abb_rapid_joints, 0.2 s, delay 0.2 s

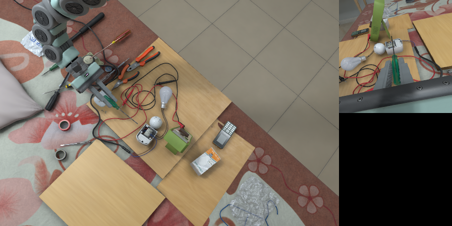R joints 36 20 2 -3 34 -33 27, 472 -51 115, -19 84 -50, 97 22 0, 17. Torso joints 230. Base. Camera 601 297 1013, -29 -19 -94, -77 62 11
MoveAbsJ [35.8,19.8,1.6,-3.0,34.2,-33.3,26.7], vmax, fine, tool0;
g_MoveTo 16.7;
Set_torso [230.2];
Set_base [0.0,0.0,0.0];

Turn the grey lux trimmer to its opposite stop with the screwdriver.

MoveAbsJ [35.5,19.0,1.8,-1.8,34.7,-34.0,27.9], vmax, fine, tool0;
g_MoveTo 1.5;
Set_torso [268.4];
